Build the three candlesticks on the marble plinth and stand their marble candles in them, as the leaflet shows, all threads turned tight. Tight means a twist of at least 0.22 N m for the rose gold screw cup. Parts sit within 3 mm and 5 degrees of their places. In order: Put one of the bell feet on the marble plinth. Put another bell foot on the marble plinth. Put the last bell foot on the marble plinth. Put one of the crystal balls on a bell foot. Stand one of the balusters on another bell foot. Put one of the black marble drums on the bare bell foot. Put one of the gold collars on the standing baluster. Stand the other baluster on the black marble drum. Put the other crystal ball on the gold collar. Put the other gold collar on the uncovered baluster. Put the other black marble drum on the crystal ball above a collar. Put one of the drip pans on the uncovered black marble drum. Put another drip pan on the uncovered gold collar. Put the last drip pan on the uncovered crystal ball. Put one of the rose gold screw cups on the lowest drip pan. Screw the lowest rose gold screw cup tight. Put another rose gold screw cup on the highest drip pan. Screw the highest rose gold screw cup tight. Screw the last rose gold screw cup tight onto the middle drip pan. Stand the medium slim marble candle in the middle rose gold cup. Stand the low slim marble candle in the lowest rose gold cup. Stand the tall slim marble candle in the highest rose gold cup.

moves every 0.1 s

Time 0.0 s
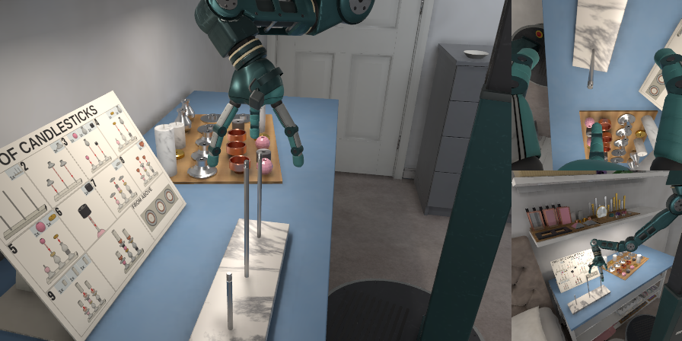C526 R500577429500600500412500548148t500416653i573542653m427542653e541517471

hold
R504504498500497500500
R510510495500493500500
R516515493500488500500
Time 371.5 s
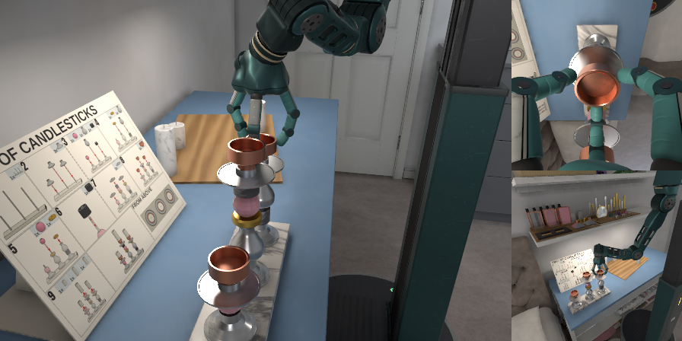C526 R502573429500600500578500437058t500463652i533519652m468518652e550531472

R500501501500454500500m499501500
R500500501500445500500t500499500m498501500
R500500501499444500500t500503500i497498500m502499500
R500500501499444500500t500502500m504498499
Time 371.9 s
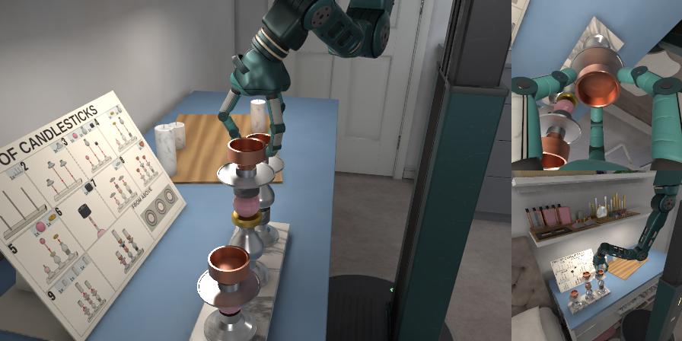C526 R502573429501600500600499505059t500463652i533519652m467519652e555535481

R499500500499458501500t500506499i492495498m509495498
R499500500500498501500t500510497i486492495m514492495
R500500500500536500500t500513496i482490493m518490493
R500500500500554500500i483490494
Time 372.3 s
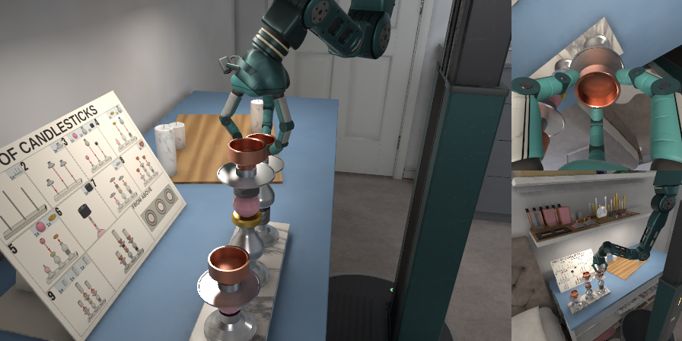C526 R502573429500600500599500516052t500467651i530518652m470517651e556535483

R500500500500557500500t500511497m517490494
R500499500501557500500
R500499500501551500500
R500499500501530500500
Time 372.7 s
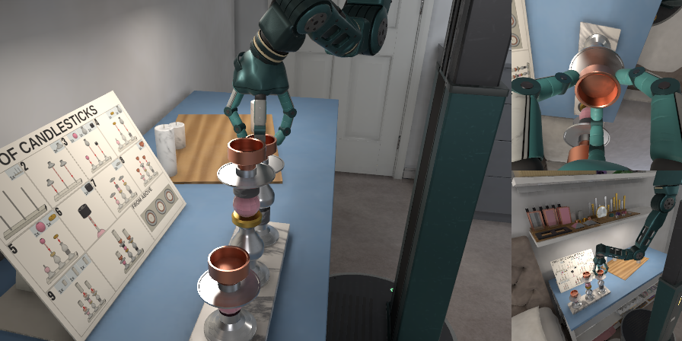C526 R502573429500600500581500442051t500467651i530518652m471517651e551531473

R500499499500511500500
R500499499500502500500
hold
Rt500507498i489494497m511494497
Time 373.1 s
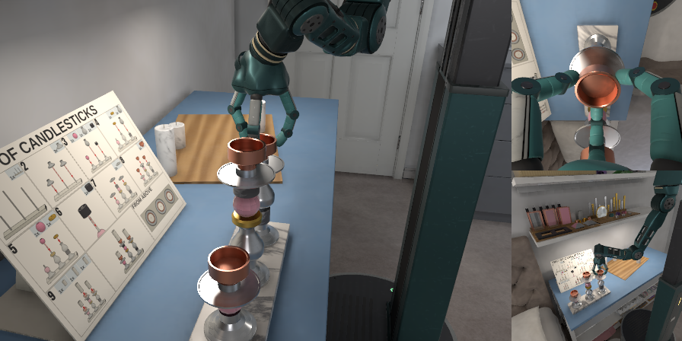C526 R502573429500600500576500435052t500467651i531518652m471517652e550531472

Rt500502499i497498499m503498499
Rt500499500i501500500m499500500
Rt500499500i501501500m499501500
Rt500498500i501501500m498501500
Rt500498500i502501500m498501500
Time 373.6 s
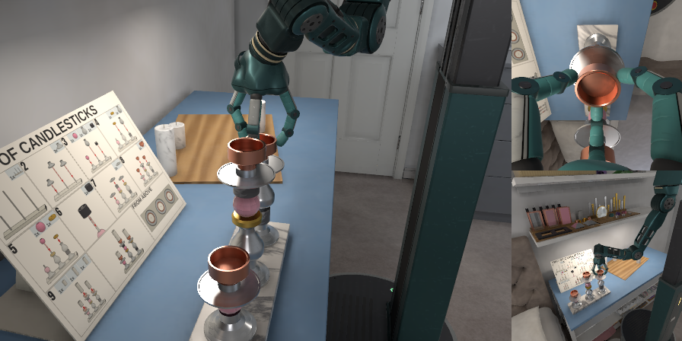C526 R502573429500600500576500435057t500464652i533519652m469518652e550531471

Rt500497500i502501500m497502500
Rt500498500m498501500
Rt500498500m498501500
Rt500498500m498501500
hold
Rt500498501
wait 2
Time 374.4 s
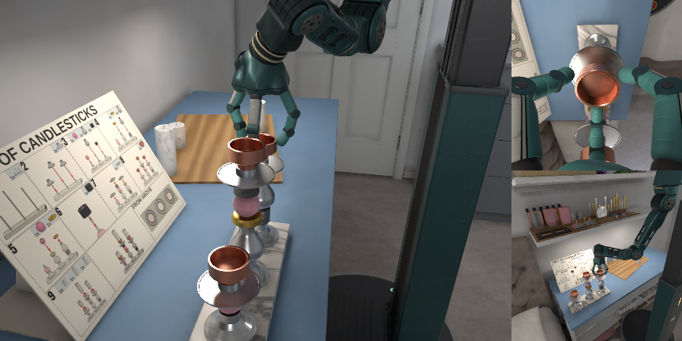C526 R502573429500600500576500435064t500459652i534520652m466520652e550531471

R500500500500478500500
R500500501500455500500t500504499i495497499m505497499
R501500501500444500500t500502500i500500501m500500501
R500499501500444500500t500504499i496497499m504498499
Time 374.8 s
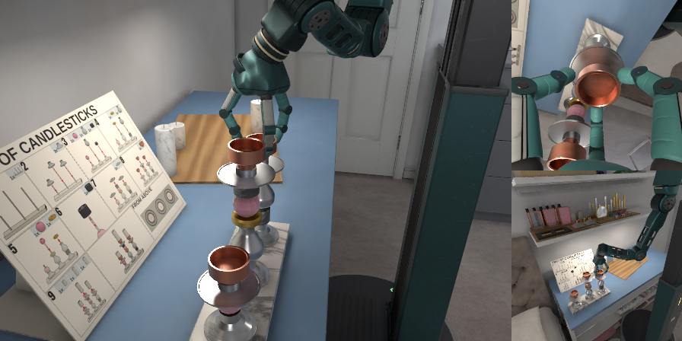C526 R502573429500600500598500480059t500461652i533519652m468519652e554534478

R500500501499444500500t500508499i490494498m509495498
R499500501499451500500t500510497i487492496m513493496
R499500500500489501500t500513497i483490495m516491495
R499500499500530501500t500514496i482489493m518490494
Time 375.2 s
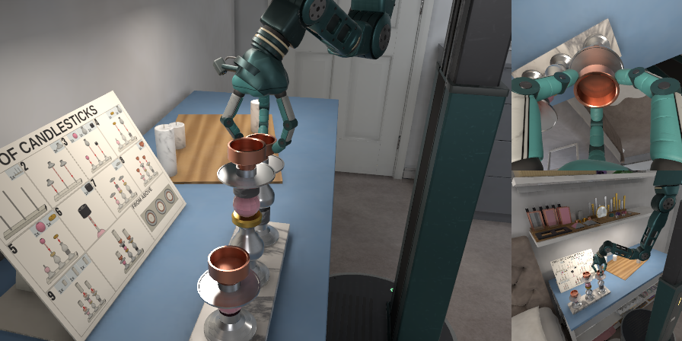C526 R502573429500600500593500536052t500465651i530517652m470517651e557536485

R499500499500552500500t500513496
R498500499500558500500
R498500500501559500500
R498499500501556501500
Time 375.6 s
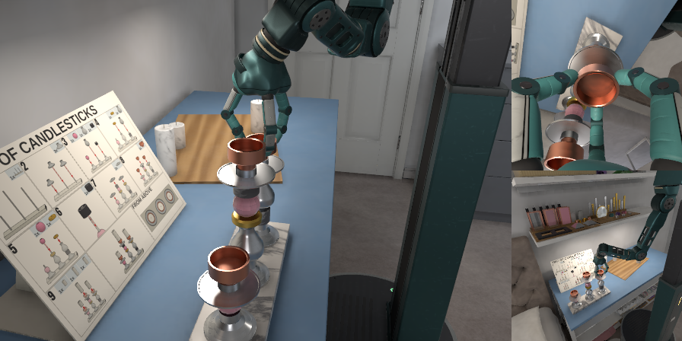C526 R502573429501600499593499463051t500465652i529517652m471517651e553533476

R498499500501537501500
R499499500501516501500
hold
hold
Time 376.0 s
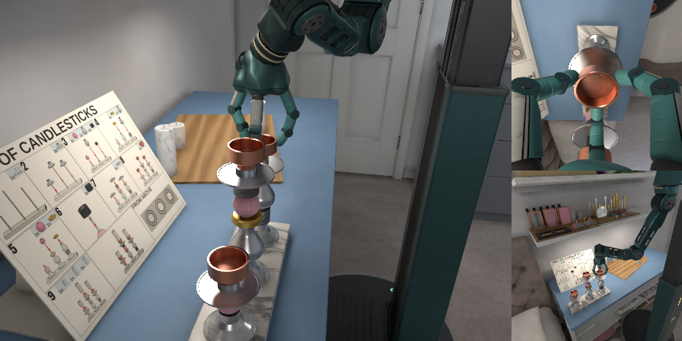C526 R502573429500600500578500437051t500466651i530517652m471517652e550531472

R498499499500503500500t500509497i487492495m513492495
Rt500503499i495497499m505497499
Rt500499500i501500500m499500500
hold
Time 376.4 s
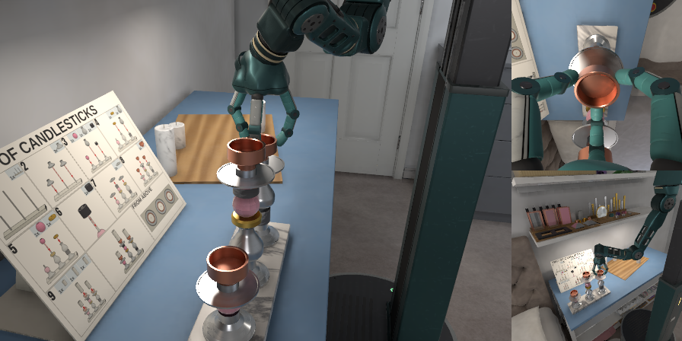C526 R502573429500600500577500436054t500465651i531518652m470518652e550531472

Rt500498500i501501500m499501500
Rt500497500i501501500m498501500
R500500500t500497500i501501500m497502500
Rm498501500
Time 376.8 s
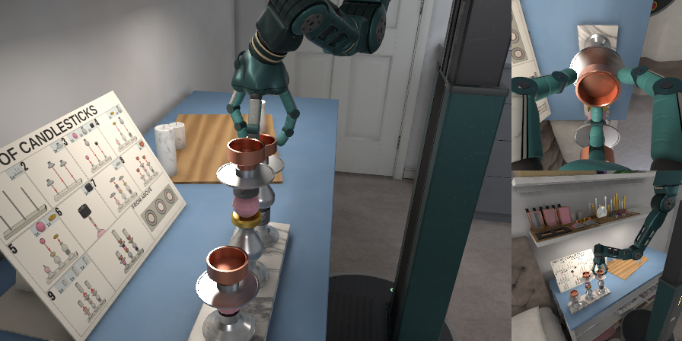C526 R502573429500600500576500435059t500462652i533519652m468519652e550531471

Ri501500499
hold
hold
Rt500499500i501500500m499501500
Rt500498501i501501501
Rm498501500
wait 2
R500500500500477500500t500498500i502501500m498501500
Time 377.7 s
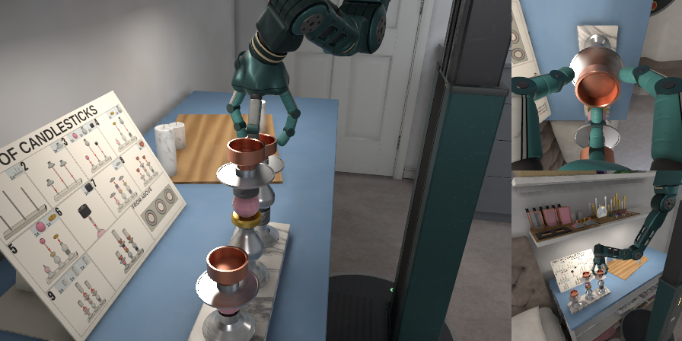C526 R502573429500600500576500435064t500460652i535520652m465520652e550531471

R500498500500458500500
R500487502500467500500t500498500
R500475506t500503500i498499500m502499500
R499473517500502500500i496498500m503498500
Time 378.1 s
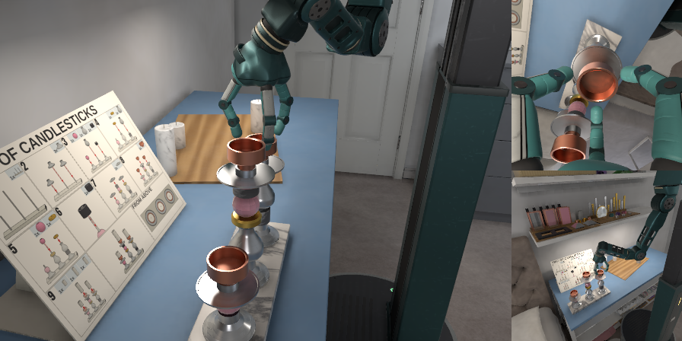C526 R502568430500600500595500470067t500458652i537521652m464521652e553533476

R498478530500508500500t500508498i490494498m510494498
R497485543500511500500t500501500i499500500m500500501
R497490552500512500500i501500500m499500500
R498495556500512500500i503502501m497502501
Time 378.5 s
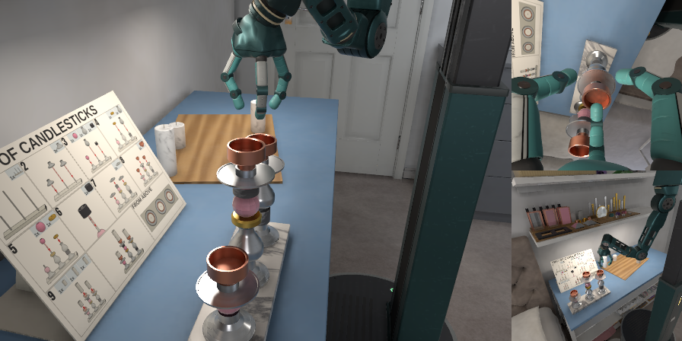C526 R501561446500600500590500457058t500462652i532519652m468519652e554535483

R499499556500513500500
R499503553501513500500
R500507552501512500500
R500510552501511500500
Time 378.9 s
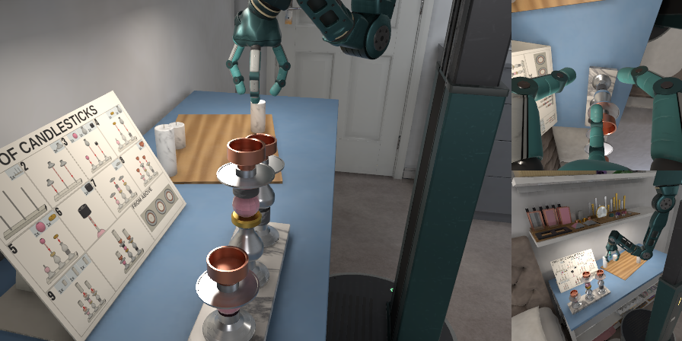C526 R500562469500600499581500442061t500461652i533519652m467519652e559538494

R500512553501512500500
R501513554501512500500
R501514554501512500500
R501513553501513500500
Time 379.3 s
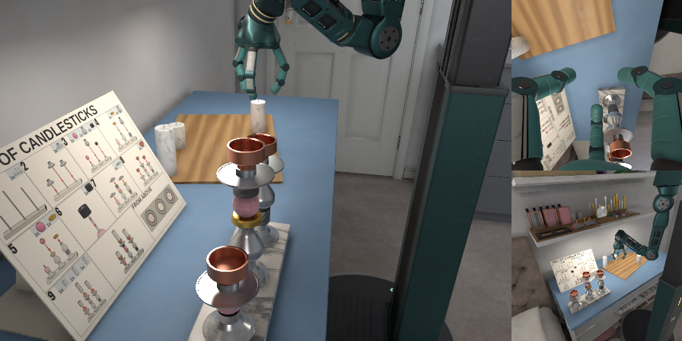C526 R500567492500600499570500429061t500461652i533519652m467519652e567539501

R500513553501513500500
R500511553501513500500
R500510553501513500500
R500510554501513501500
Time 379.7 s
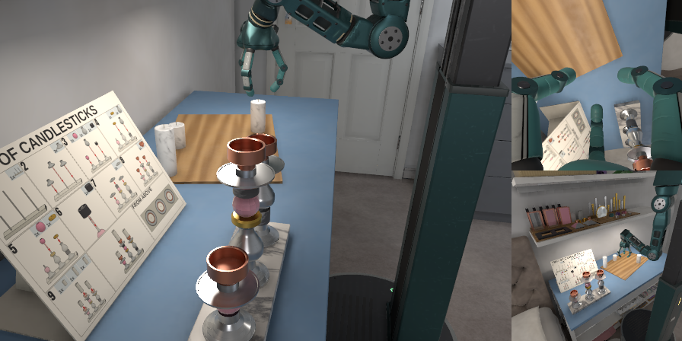C526 R501572514500600499555499417061t500461652i533519652m467519652e571539502

R499510554501513501500
R499509553501513500500
R499509552501512500500
R499511552501512500500
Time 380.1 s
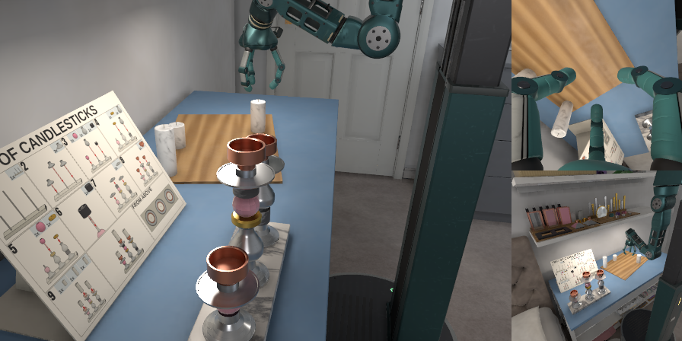C526 R501576536500600499539499408061t500461652i533519652m467519652e568539503

R499512553501513500500
R499514553501513500500
R500515554501512500500
R500517552501512500500
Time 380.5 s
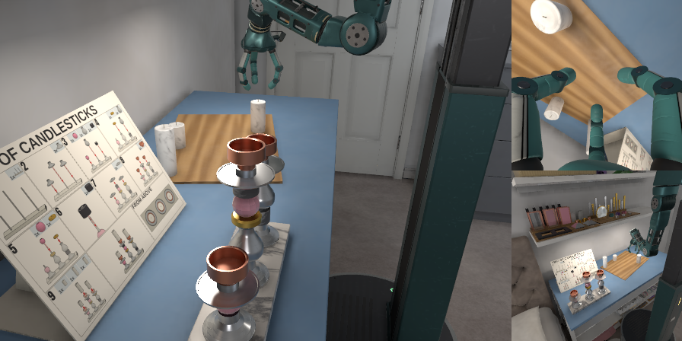C526 R501582559500600499521499402061t500461652i533519652m467519652e560538508

R500518550501511500500
R499521548501510500500
R499524545501509500500
R499524533502507500500
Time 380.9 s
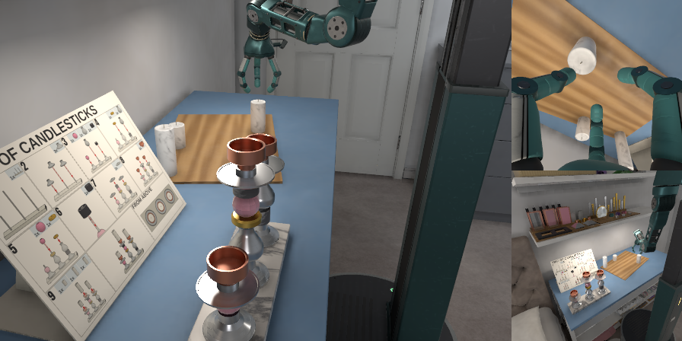C526 R501591579500600499506499400061t500461652i533519652m467519652e552535518

R499521520502504500500
R499513508501502500500
R499504502
hold
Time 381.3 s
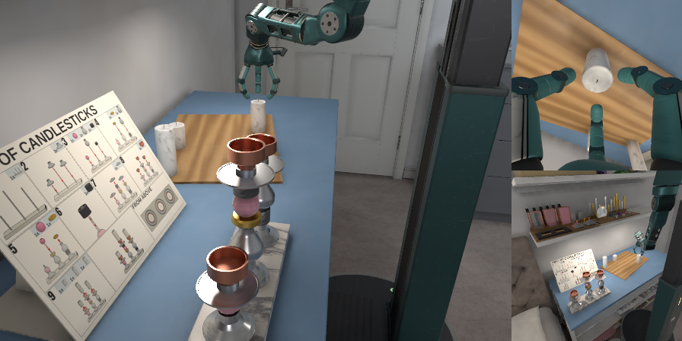C526 R501597584500600500502500400061t500461652i533519652m467519652e550534521

hold
hold
hold
R499505499
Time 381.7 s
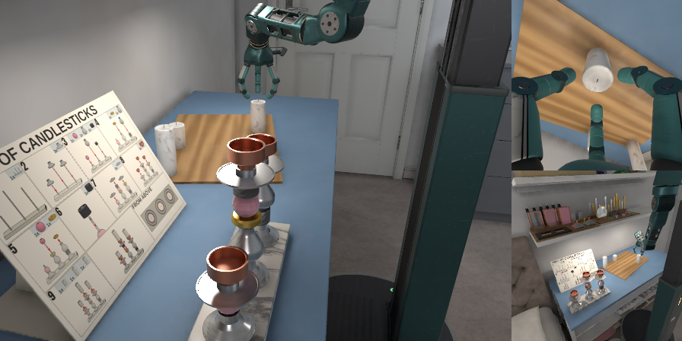C526 R501596584500600500502500400061t500461652i533519652m467519652e550534521

R499511499500499500500
R500516499
R500519500t500502500i499499500m501499500
R500520500t500504499i496498499m504497499
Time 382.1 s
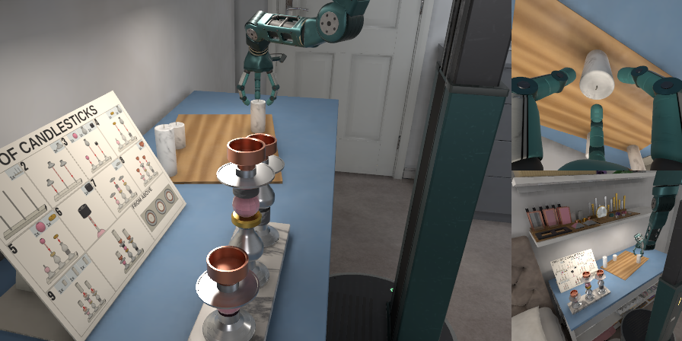C526 R501603584500600500503500400060t500462652i533519652m467519652e549534522

R500519500t500502500i499499500m501499500
R500515500t500506500i495497500m505497500
R500510500t500510501i491495501m508495501
R500505500t500503499i496497499m505497499
